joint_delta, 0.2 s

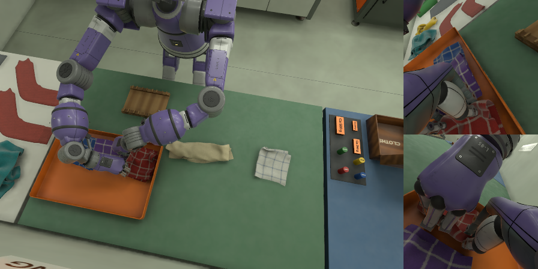R joints 98 27 -74 48 117 -70 -81, 609 -103 40, 0 14 -99, 1 99 14, 1, tips 16 35 125, 22 52 126, 4 51 125, -13 47 122. L joints 105 8 -89 68 94 -59 -35, 524 -102 40, 0 14 -99, 1 99 14, 0, tips 12 -33 125, 20 -47 124, 5 -50 126, -13 -48 122. Torso joints 400. Base. Camera 777 237 971, -38 -5 -93, -18 98 2

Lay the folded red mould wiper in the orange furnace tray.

R496505506487501490483499t500515495i498490496m500497498r500500500 L495480501480495503500499t504481494i500507497m500505498r500501500 B500500500
